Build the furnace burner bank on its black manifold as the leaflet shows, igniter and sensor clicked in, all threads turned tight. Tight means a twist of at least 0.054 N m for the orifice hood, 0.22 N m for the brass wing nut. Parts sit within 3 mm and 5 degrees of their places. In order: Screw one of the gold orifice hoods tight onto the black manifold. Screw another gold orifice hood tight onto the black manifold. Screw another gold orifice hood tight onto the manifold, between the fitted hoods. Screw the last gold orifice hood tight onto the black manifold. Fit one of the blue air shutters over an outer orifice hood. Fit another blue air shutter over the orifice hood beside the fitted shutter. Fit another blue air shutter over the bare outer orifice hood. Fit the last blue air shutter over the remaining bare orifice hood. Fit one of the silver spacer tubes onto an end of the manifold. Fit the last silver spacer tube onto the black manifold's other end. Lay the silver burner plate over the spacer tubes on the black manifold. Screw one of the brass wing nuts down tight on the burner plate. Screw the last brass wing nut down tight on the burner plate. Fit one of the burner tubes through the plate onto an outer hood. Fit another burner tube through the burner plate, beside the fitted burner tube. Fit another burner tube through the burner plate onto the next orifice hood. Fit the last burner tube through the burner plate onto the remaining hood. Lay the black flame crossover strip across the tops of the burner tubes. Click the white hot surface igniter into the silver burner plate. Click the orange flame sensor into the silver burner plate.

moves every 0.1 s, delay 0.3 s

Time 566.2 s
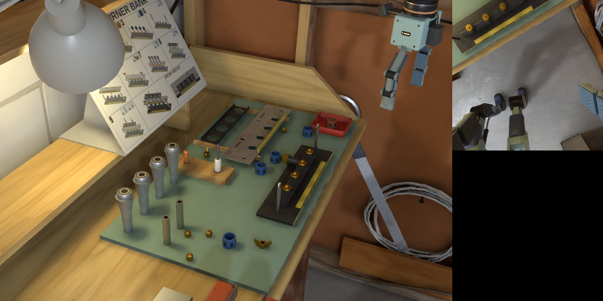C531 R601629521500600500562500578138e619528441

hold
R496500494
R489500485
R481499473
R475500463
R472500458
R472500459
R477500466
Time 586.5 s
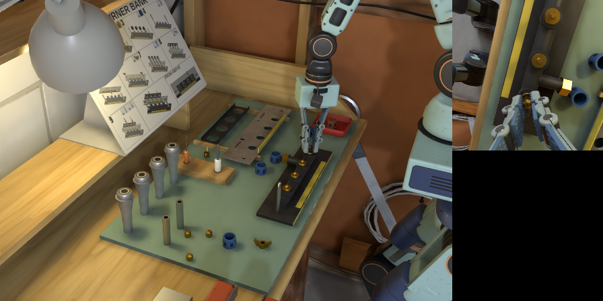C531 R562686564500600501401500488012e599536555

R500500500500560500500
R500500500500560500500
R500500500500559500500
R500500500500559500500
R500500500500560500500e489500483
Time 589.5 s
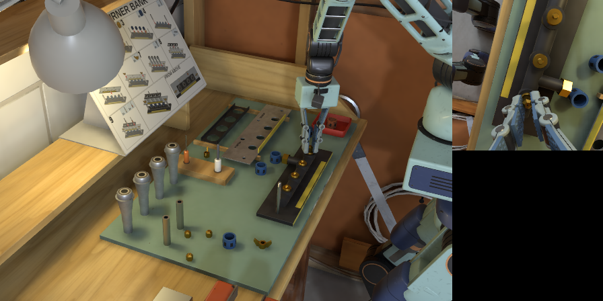C531 R562686565499600501401499487012e570553503

hold
hold
hold
R501501500500491499500
R501501500500468499500
R501500500500448500500
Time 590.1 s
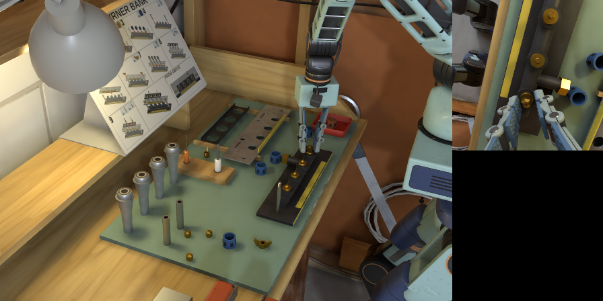C531 R562685565499600501401499488024e569553503

R501500500500441500500
R500500500500441500500
R500500500500441500500
R500499500500440500500
R500499500500441500500
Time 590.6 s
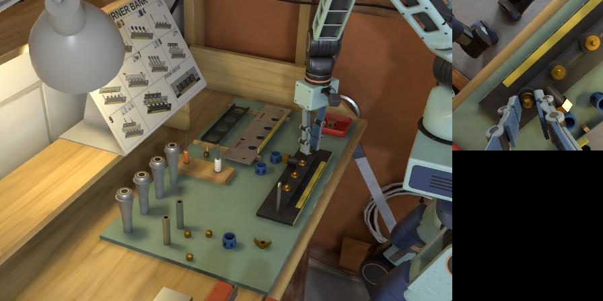C531 R562686565500600501429500429024e573548509

R500500500500440500500
R500500500500441500500
R500500500499441500500
R501500500499441500500
R500500500500441500500
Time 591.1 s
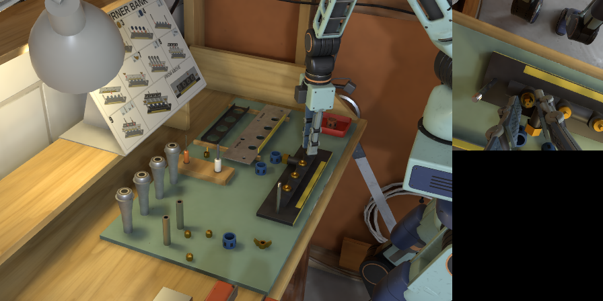C531 R562686565500600501532501405024e579541520

R500500499500441500500
R500500500500440500500
R500500501500440500500e508497513
R500499500500441500500
R500500499500442500500
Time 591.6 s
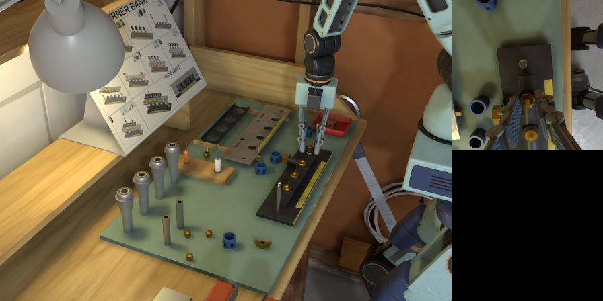C531 R562686564500600500599500488024e585538531

R501500500500442500500
R500500500500441500500
R500500500500442499500
R500500500500441499500
R500500500499441500500
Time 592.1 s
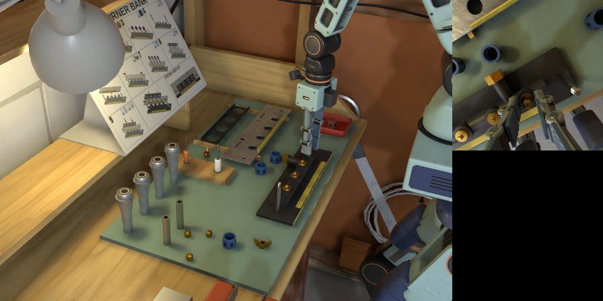C531 R562686565500600501553500585024e590536539

R500500500499441500500
R500500500500441500500
R500500500500441500500
R500500500500442500500
R500500500500442500500
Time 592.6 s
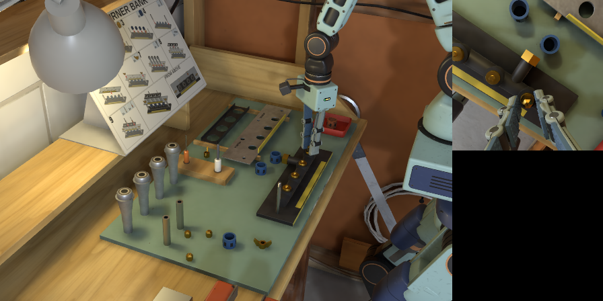C531 R562686565500600500447500585024e594536547

R501500500500450500500
R501500500500473500500
R500500500500492500476
hold
hold
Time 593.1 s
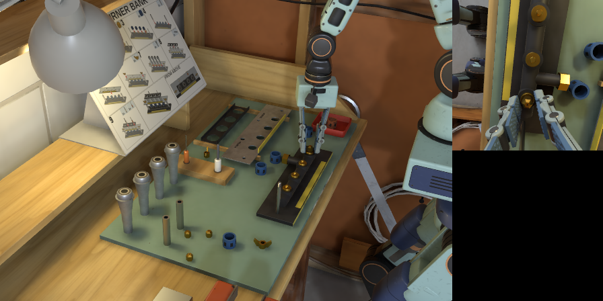C531 R562686565500600501400500495024e599536554

hold
hold
hold
R500500500500509500500
R500500500500531500500
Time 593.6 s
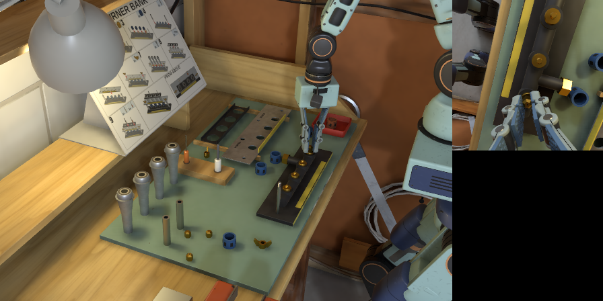C531 R562686564500600501401500488012e599536555

R500500500500549500500
R500500500500555500500e490499484
R500500500500555500500
R500500500500556500500
R500500500500556500500
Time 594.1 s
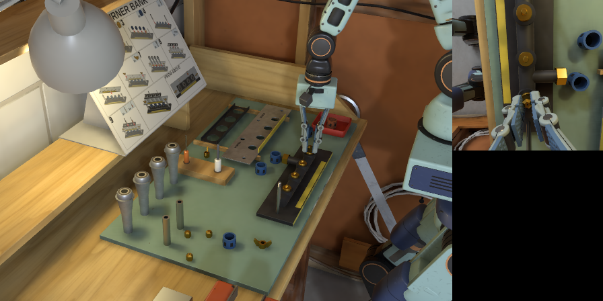C531 R562686564500600501404500529012e597536552

R500500500500556500500
R500500500500556500500
R500500500500556500500
R500500500500556500500
R500500500500556500500
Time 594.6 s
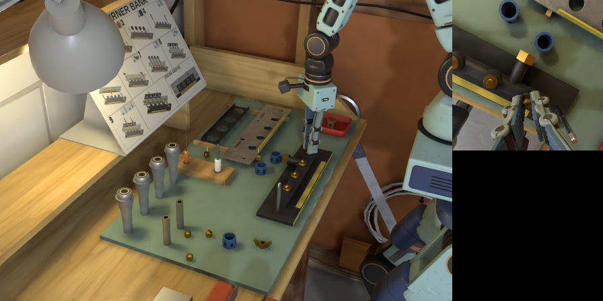C531 R562686564500600500478500598012e593536545

R500500501500556500500
R500500501500556500500
R500500501500555500500
R500499501500556499500e488504481
R500499501500556499500
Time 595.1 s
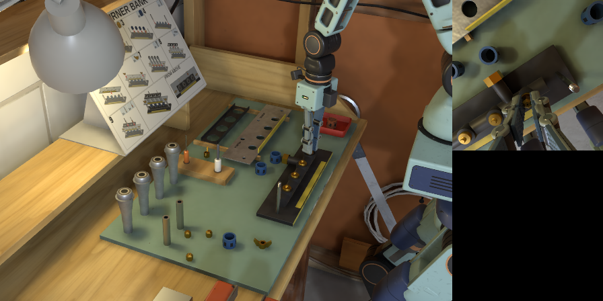C531 R562686564500600500575500566012e589536538

R500499501501556500500
R500499501501556500500
R500499501501555500500
R500499501501555499500
R500499501500556499500
